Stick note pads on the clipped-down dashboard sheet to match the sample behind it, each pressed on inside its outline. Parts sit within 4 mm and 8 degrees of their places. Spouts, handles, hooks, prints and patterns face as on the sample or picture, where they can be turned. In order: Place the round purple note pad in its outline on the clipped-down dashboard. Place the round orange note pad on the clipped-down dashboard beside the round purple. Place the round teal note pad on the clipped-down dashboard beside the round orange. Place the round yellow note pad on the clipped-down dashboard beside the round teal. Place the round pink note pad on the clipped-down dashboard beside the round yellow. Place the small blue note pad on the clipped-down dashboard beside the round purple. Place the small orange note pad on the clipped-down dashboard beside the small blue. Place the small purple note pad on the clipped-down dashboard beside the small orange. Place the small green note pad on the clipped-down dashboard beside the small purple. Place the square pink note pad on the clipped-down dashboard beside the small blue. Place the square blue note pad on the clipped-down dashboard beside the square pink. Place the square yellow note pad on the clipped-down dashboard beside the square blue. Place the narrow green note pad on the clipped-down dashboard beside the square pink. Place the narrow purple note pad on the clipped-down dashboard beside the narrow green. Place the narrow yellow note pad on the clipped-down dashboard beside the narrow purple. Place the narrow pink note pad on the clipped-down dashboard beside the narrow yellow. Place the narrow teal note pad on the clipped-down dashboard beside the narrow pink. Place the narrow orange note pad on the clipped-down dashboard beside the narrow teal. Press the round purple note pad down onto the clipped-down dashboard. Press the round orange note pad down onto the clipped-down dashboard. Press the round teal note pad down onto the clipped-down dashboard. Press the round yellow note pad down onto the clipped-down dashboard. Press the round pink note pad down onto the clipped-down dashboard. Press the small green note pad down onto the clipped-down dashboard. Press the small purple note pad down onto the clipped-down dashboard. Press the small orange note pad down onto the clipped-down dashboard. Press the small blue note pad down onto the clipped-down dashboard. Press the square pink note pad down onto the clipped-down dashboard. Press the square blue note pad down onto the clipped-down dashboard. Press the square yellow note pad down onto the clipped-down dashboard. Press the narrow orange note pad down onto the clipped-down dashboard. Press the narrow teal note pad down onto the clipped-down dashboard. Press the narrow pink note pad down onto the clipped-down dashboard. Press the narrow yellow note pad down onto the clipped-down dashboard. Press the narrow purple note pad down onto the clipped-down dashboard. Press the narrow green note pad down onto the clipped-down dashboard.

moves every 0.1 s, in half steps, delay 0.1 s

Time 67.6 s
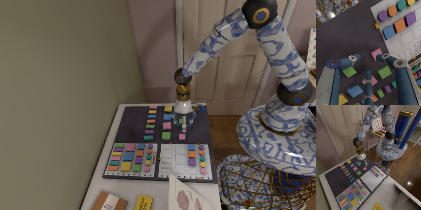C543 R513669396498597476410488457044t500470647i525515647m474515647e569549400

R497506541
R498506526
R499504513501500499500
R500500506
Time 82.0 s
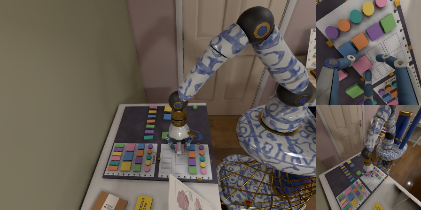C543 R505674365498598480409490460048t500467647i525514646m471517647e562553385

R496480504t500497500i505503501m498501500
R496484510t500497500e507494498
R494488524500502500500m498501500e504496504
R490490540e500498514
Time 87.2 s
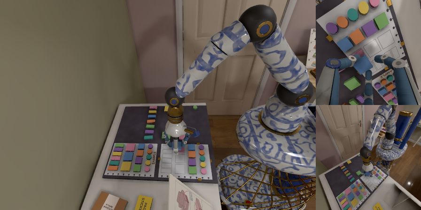C543 R503669362498598480409490459041t500470646i522513646m474516646e563552385

R510506454499498499500
R506506473
R502504486499498501500
R501502493
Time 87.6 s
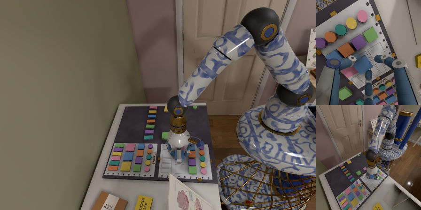C543 R505670353499598480410490458041t500470646i522513646m474516646e563553380

R500500497
hold
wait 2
R500508500500502500500
R500516500500504500500m501497500
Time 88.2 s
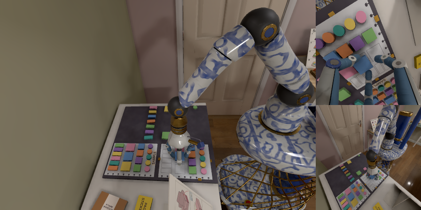C543 R505671353498598480410490458041t500470646i522513646m474516646e563553380

R500516500
R500514500
R501510501
R500508500m501498499
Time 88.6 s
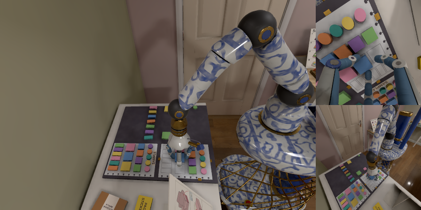C543 R505673353498598480409490460042t500470646i522513646m473516647e561554379

R500502500t500501500m501500500
Rt500499500i501500500m499500500
R500500500t500498500i501501500m499501500
Rt500497500i502501500m498501500
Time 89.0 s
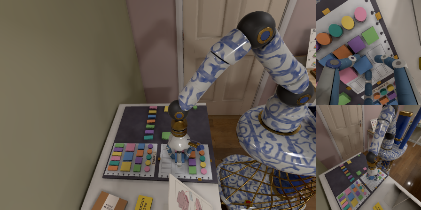C543 R505675353498598480409490460042t500469646i522513646m473516647e561555379

Ri502501500m498501500
Rm498501500
R500498500
R497496500m498500500
R497492500i503502500m500499500
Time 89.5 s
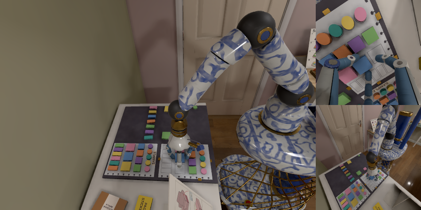C543 R505674353498598480409490460047t500467646i524514646m471517647e561555379

R497486500t500501500i504502500
R496480502t500498500i506503500m499501500
R497480506t500497500i505503500m498502500e510494493
R497484511e508494497
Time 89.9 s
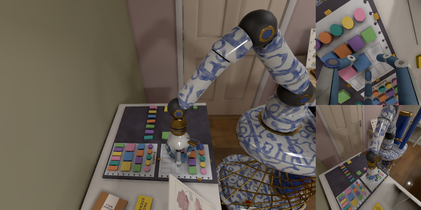C543 R504672353498598480409490460050t500467646i528516646m471517647e562554380

R496488524500502500500t500498500
R494490544
R493492568
R490494587501502499500
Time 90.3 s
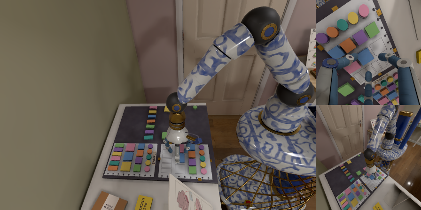C543 R503669358498598480409489460056t500464646i531518646m469518647e564552381

R489496599
R487498604500502500500
R487500606500502500500
R486500608
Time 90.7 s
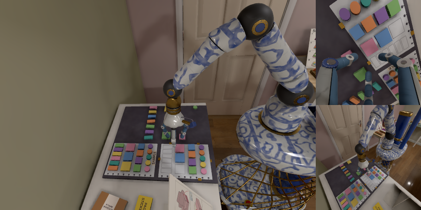C543 R501668378498598480408490461056t500463646i531518646m469518647e563553390

R487500606500502500500
R487500606500504500500
R487502606
R487504606
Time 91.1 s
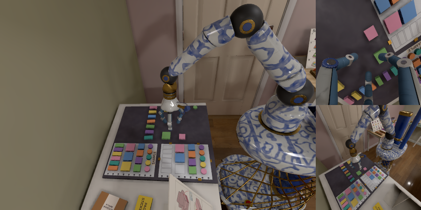C543 R497668401497598479408490463056t500463646i531518646m469518647e561556400

R489504599503502500500
R490506587
R492506567500502500500
R494506550500502500500
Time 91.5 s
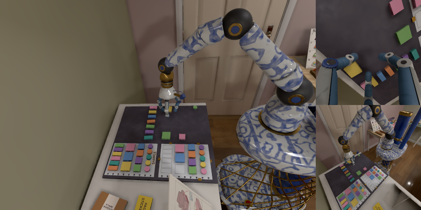C543 R495669420497598480407490464056t500463646i531518646m469518647e558561410

R497504530
R499504516
R499502507
hold
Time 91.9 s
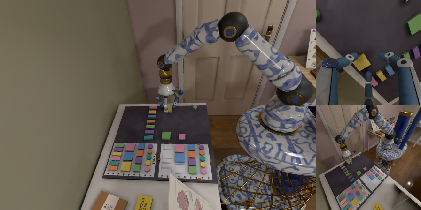C543 R494670430497598480407490465056t500463646i531518646m469518647e557564414

hold
hold
R500508500500502500500
R499516499500504500500
R499518499
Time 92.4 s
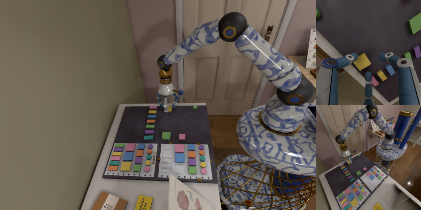C543 R494671430497598480407490465056t500463646i531518646m469518647e557564414

R500516500t500502500i498499500m502498500
R500514500t500505500i496498500m504497500
R500510500m504497500
Rt500505500i497498500m504498500
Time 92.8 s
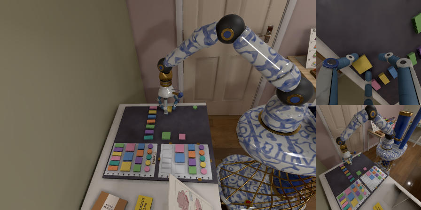C543 R494675430497598480406490466052t500466646i530517646m470517647e556566415

Rt500499500i497498500m504498500
Rt500501500i500500501m501499500
Rt500502499i499500500m502499499
Rm502499499
Ri499499499
Rt500502500
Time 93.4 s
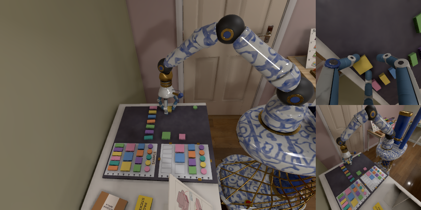C543 R494675430497598480406490466045t500469646i526515646m474516646e555566415

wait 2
R499496499
R499492499
R500482497m501498500
R501476496
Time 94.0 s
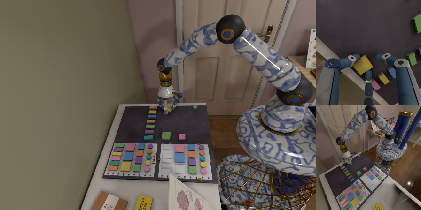C543 R493674430497598480406490466044t500469646i526515646m474516646e556566414

R502476480500498500500
R505482460
R507486435500498500500i499500500
R509490415500498500500
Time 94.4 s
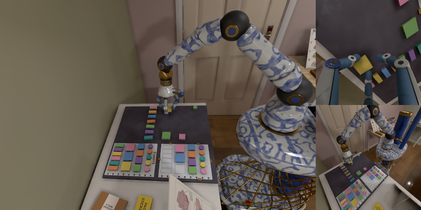C543 R494669424497598480407490466045t500469646i525514646m474516646e558562412

R510492399500496500500
R511494392
R513498391500496500500
R513500391
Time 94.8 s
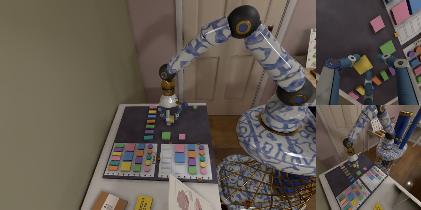C543 R497668402497598481407490464044t500469646i525514646m474516646e560557402

R511500392499498499500
R511498392497498500500e507490449
R511498392499496501500e506490448
R511500389
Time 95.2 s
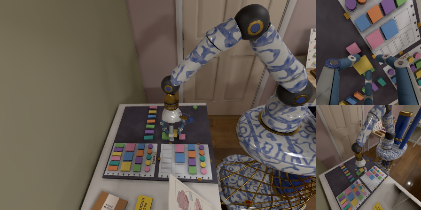C543 R499668382498598480408490462044t500469646i525514646m474516646e562553391

R513502391500498500500
R513504394499496499500
R510504399
R508506411
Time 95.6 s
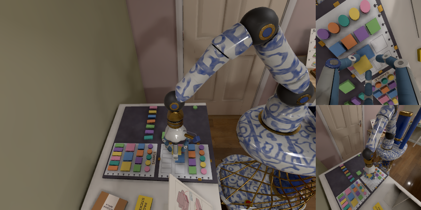C543 R502669356498598480409490459044t500469646i525514646m474516646e563553381

R508506430499498501500
R507506452
R505506472500498500500
R501504484
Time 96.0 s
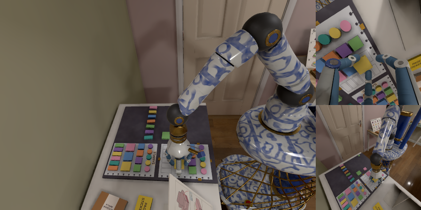C543 R504670342498598480410490459044t500469646i525514646m474516646e562554374

R498502493m502499499
hold
R500500500
hold
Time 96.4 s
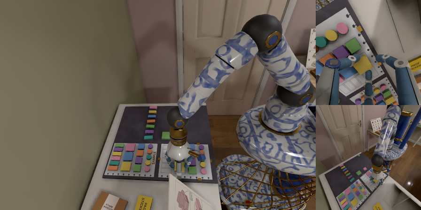C543 R504671341499598480410490458044t500469646i525514646m474516646e562555373

hold
hold
R500508500
R500516500m501498500
R500516500500502500500
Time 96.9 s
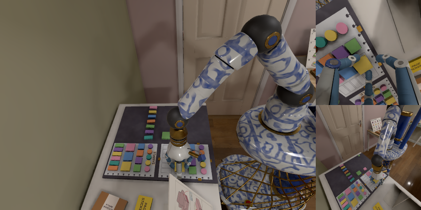C543 R504672341498598480410490458044t500469646i525514646m474516646e561555373

R500514500
R500510500
R500508500m501499500
Rt500501500m500499500
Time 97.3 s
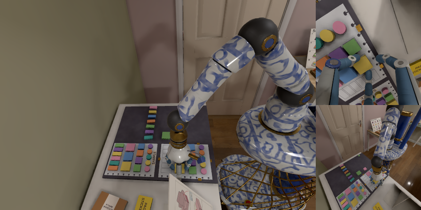C543 R504675341498598480409490459044t500469646i525514646m474516646e560556372

R500500500t500499500m499500500
Rt500498500i501501500m499500500
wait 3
R500496500
R497490500m499500500
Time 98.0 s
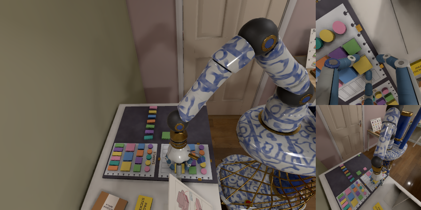C543 R504675341498598480409490459046t500468646i526515646m473517646e560557372

R496484502i501500500
R496480502t500497500i504502500m497502500
R496480504t500495501i506503501m495502500
R493484510
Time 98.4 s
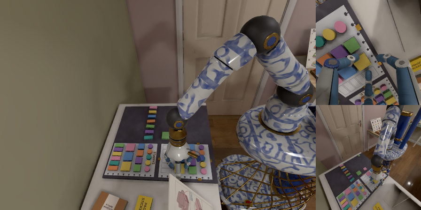C543 R503671341498598480409490459050t500466646i528516646m472517646e561555373

R485488524500502500500t500497500i504502501m497501500
R478490540
R468492560500502500500
R458494576500504500500
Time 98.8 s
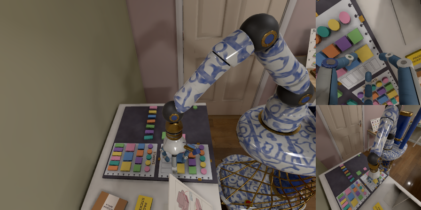C543 R499669347498598480409490460058t500462646i532519647m468519647e561555375

R451498589
R449498595500504500500
R447498596500504500500
R447500596500504500500
